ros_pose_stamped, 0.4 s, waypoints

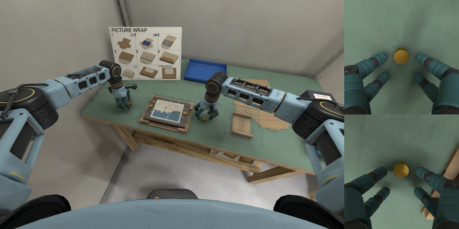R 507 -171 22, 0 0 -100, -2 100 0, 42, tips 19 -29 131, 19 29 131, -19 28 131, -19 -28 131. L 593 265 19, 0 0 -100, -99 -14 0, 42, tips 18 29 131, 19 -29 131, -19 -28 131, -19 28 131. Base. Head 0 55. Camera 127 0 575, 57 0 -82, 0 -100 0
right_pose: {position: {x: 0.5067, y: -0.1710, z: 0.0223}, orientation: {x: -0.008, y: 1.000, z: 0.002, w: 0.001}}
right_gripper: {position: 0.0419}
right_thumb: {thumb_x: 0.0189, thumb_y: -0.0293, thumb_z: 0.1308}
right_index: {index_x: 0.0186, index_y: 0.0289, index_z: 0.1307}
right_middle: {middle_x: -0.0186, middle_y: 0.0284, middle_z: 0.1306}
right_ring: {ring_x: -0.0186, ring_y: -0.0278, ring_z: 0.1311}
left_pose: {position: {x: 0.5931, y: 0.2654, z: 0.0189}, orientation: {x: 0.754, y: -0.657, z: -0.001, w: 0.001}}
left_gripper: {position: 0.0419}
left_thumb: {thumb_x: 0.0184, thumb_y: 0.0286, thumb_z: 0.1312}
left_index: {index_x: 0.0186, index_y: -0.0295, index_z: 0.1308}
left_middle: {middle_x: -0.0186, middle_y: -0.0285, middle_z: 0.1311}
left_ring: {ring_x: -0.0186, ring_y: 0.0279, ring_z: 0.1311}
base: {forward: 0.0000, left: 0.0000, turn_left: 0.000}
head: {pan: 0.001, tilt: 0.961}

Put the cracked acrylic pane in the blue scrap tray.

right_pose: {position: {x: 0.5055, y: -0.1618, z: 0.0798}, orientation: {x: 0.152, y: 0.987, z: -0.008, w: 0.046}}
right_gripper: {position: 0.0424}
right_thumb: {thumb_x: 0.0188, thumb_y: -0.0299, thumb_z: 0.1304}
right_index: {index_x: 0.0186, index_y: 0.0296, index_z: 0.1307}
right_middle: {middle_x: -0.0186, middle_y: 0.0282, middle_z: 0.1307}
right_ring: {ring_x: -0.0186, ring_y: -0.0292, ring_z: 0.1309}
left_pose: {position: {x: 0.5927, y: 0.2636, z: 0.0641}, orientation: {x: 0.750, y: -0.661, z: 0.004, w: -0.003}}
left_thumb: {thumb_x: 0.0185, thumb_y: 0.0289, thumb_z: 0.1311}
left_index: {index_x: 0.0186, index_y: -0.0299, index_z: 0.1304}
left_middle: {middle_x: -0.0186, middle_y: -0.0287, middle_z: 0.1313}
left_ring: {ring_x: -0.0186, ring_y: 0.0286, ring_z: 0.1312}
base: {forward: -0.0001, left: 0.0001, turn_left: 0.000}
head: {pan: 0.002, tilt: 0.959}
